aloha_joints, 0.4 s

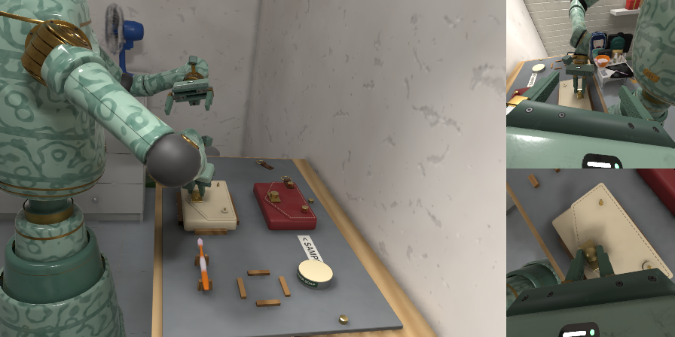R joints 64 52 -96 124 -154 53 13, 387 -111 837, 29 46 -84, 84 -54 0, 23. L joints 40 31 -34 105 -98 96 -106, 385 42 1030, -34 -89 -31, -87 42 -26, 110. Torso joints 337. Base. Camera 104 -1114 1396, 37 83 -41, 93 -35 12
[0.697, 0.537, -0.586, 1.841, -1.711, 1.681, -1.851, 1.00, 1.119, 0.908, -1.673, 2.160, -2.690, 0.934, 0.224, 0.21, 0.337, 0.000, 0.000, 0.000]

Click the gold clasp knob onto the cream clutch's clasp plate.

[0.700, 0.536, -0.587, 1.835, -1.711, 1.683, -1.854, 1.00, 1.099, 0.897, -1.674, 2.129, -2.696, 0.909, 0.223, 0.00, 0.337, 0.000, 0.000, 0.000]
